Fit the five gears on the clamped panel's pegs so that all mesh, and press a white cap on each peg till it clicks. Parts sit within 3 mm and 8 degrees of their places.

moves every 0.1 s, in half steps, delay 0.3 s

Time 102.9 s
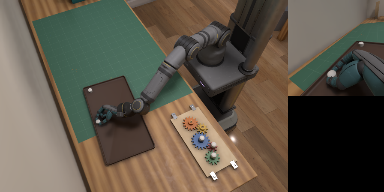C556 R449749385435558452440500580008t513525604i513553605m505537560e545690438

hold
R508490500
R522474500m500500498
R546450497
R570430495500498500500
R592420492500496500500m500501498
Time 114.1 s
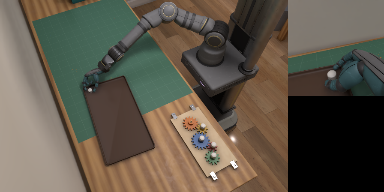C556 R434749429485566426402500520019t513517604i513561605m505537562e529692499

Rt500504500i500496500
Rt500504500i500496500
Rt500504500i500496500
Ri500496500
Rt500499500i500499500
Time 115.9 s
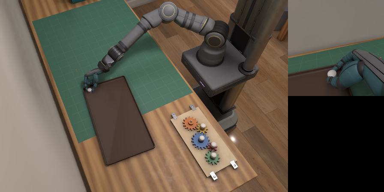C556 R434749429485566426402500520008t513525604i513554605m505537555e529692499

Rm500501498
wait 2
R514482494
R530462485
R557438473e541374439
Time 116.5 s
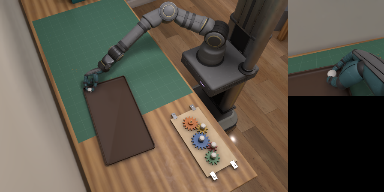C556 R434749429485566426402500520008t513525604i513554605m505538552e529692499

R579424464e568350407
R597420458e592346386
R605422456500504500500e604370394
R615436450e610396404
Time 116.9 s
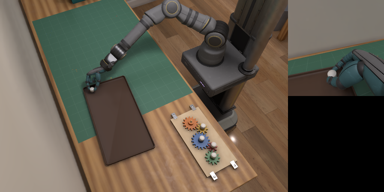C556 R439743426486566426402500519008t513525604i513554605m505538552e531684496

R621452444500506500500e612418416
R627472438e611436424
R629484435500506500500
R631494435
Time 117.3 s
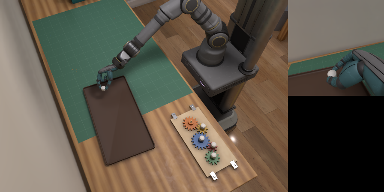C556 R456732419485566426402500520008t513525604i513554605m505538552e547662479

R629498435500506498500
R629500435500506498500
R629500431500506498500
R631500431
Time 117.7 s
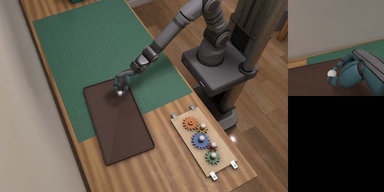C556 R476729409482566427403500523008t513525604i513554605m505538552e564653467

R631500431500504500500
R633500437500506500500
R635500443
R637502451502506498500
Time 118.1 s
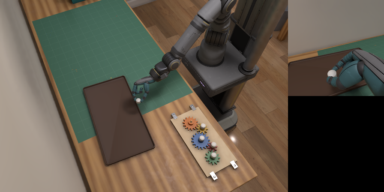C556 R497728398480566427403500526008t513525604i513554605m505538552e578649463

R639502459502506498500
R641506467
R641512471500504498500
R634526473
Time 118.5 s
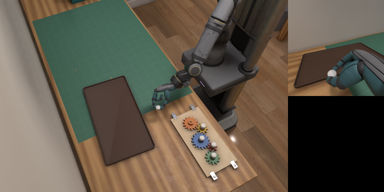C556 R518728389478566428404500529008t513525604i513554605m505538552e586648466

R621540472500502498500
R597546472
R572544477e539518451
R540530485e529514465
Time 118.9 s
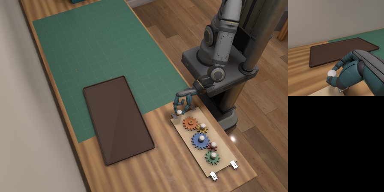C556 R540731385477566428405500531008t513525604i513554605m505538552e589647467

R518516494500500500500e518508482
hold
hold
hold
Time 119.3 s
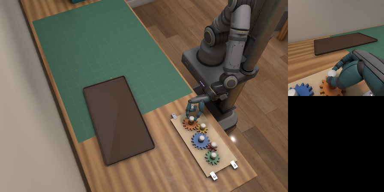C556 R552737381477566429405500531008t513525604i513554605m505538552e595650460

hold
hold
hold
R496498502
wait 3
R498500500
R498502500
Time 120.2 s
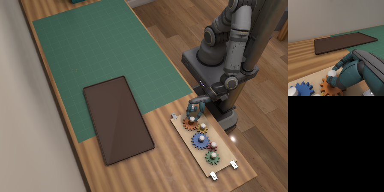C556 R552738381476566429405500532008t513525604i513554605m505538552e596650459

R498504500
R498508500
R498512500
R498514500
R498516502
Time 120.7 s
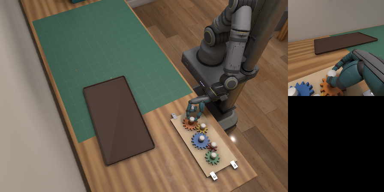C556 R552738381476566429405500532008t513525604i513554605m505538552e596650459

R498514502
hold
hold
hold
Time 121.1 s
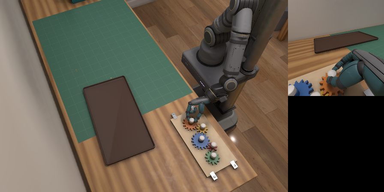C556 R552740381476566429405500532008t513525604i513554605m505538552e597651457

Rt500506499
Rt500502499i500497499
Rt500499500i500501500
Rt500499500
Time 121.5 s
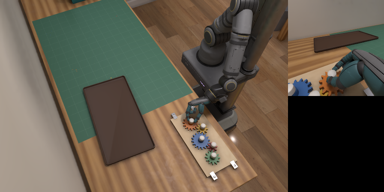C556 R552741381476566429405500532008t513525604i513554605m505538552e597651456

Rt500499500i500502500
Rt500498500i500502500
Rt500496500i500504500
Rm500500502
Rt500497500m500499505
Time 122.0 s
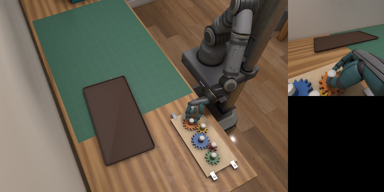C556 R552741381476566429405500532011t513523604i513555605m505538552e597651456

Rm500498506
Rt500498500i500502500m500499506
R498484500t500498500i500502500m500500505
R498464500t500498500i500502500m500500504
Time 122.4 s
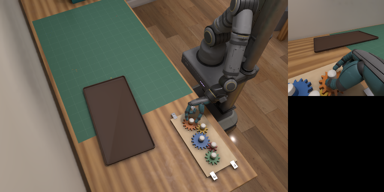C556 R552741381476566429405500532016t513520604i513559605m505537555e597651456

R498450500
R498446502
R498460502
hold
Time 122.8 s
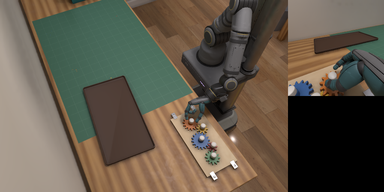C556 R552738381476566429405500532019t513518604i513561605m505536562e596651458

R498490500
hold
hold
hold
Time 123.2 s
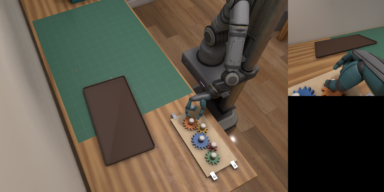C556 R552732381476566429405500532019t513517604i513562605m505536562e594648463

Rt502500500i500502500
Rt520510500i500510501m499500509
Rt538527491i503535494m498517534
Rt542544477i505546485m498558541
Rt523553464i507544478m499584518
Rt497548465i507526482m500576489
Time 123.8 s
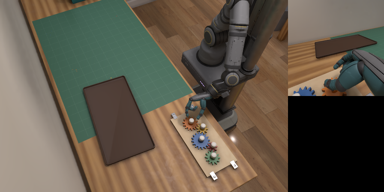C556 R552732381476566429405500532019t518519605i513565606m505536564e594648463

Rt489530477
Rt493512490i502502498
Rt499497502i497486512m500491507
Rt496485510i492459523m499451519
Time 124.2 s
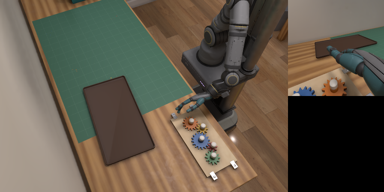C556 R552732381476566429405500532029t559573572i519615587m503613598e594648463

Rt487474511i493435520m501419498
Rt477466505i498435507m502426468
Rt474467496i501460499m501458461
Ri501482496
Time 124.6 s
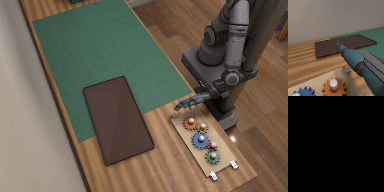C556 R552732381476566429405500532014t550580568i518603597m503611599e594648463

Rt489488495i500496499
Rt496495498i500497499m501499495
R498500502502500500500t497498498i500499500
R498500500510496502500t498497499i500498500m500500497
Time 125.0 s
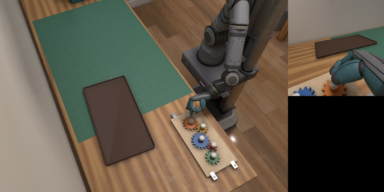C556 R552732381476566429405500532000t524544571i515542605m505537568e594648463

R498500500520492504500i500499500
R498500498530486507500i499500500
R500500498538482509500i500501500
R500500496542480511500
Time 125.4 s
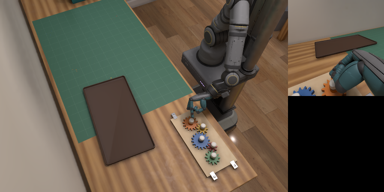C556 R552732381476567429405500532000t519539568i515540605m505536563e594648463

R500502496544480511500
R500502496546480511500i500499500
R500502498546480509500i499500500
R500502496546480509500
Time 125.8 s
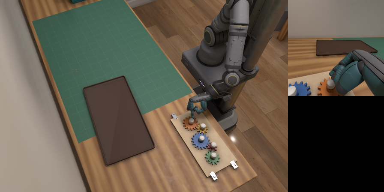C556 R552733381479578441403490522000t518537568i515540604m505536563e593648463

R502504496544478509500
R500504496544480511500
R500506498540480509500i500501501
R500510498534484507500
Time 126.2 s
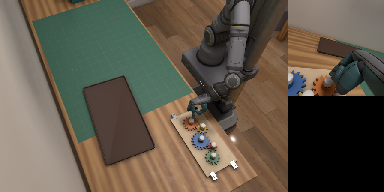C556 R552733381479588458402481510000t518537568i515540604m505536563e594649461

R500516500524488506500
R498516500514494504500i500501501
R498516500
R498516500
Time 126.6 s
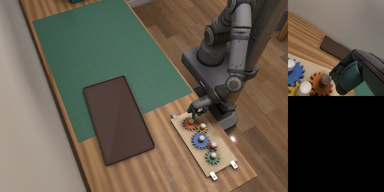C556 R553735381477595479404475492000t518537568i515539604m505536563e594650458

R498518500
R498522502
R500522502
R498522502
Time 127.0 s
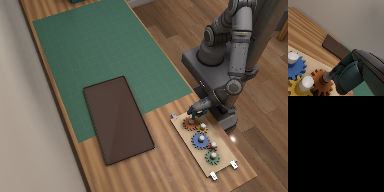C556 R553738381476596485404474488000t518537568i515539604m505536563e595651455

hold
Ri499501500
hold
hold
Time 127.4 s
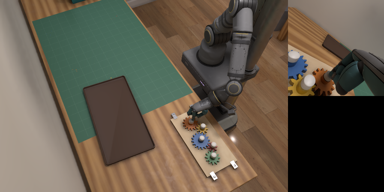C556 R553738380475596484404473488000t518537568i515539604m505536563e595652454

R500498502
R508480498
R532472483e512498506
R559472467
R567490463
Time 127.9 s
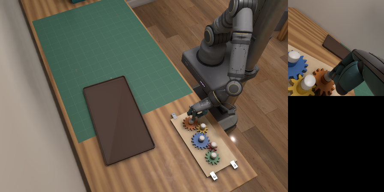C556 R553738380476596484404474488000t518537568i515539604m505536563e595652455

R557506467
R534512479
R516512490
R504514498
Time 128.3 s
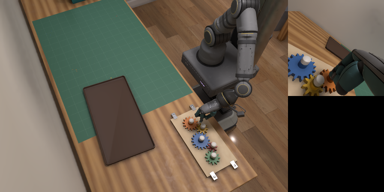C556 R561735376476596485404474488000t518536568i515538604m505536563e597652454

R500518500
R498522502
R498524502
Ri499503501
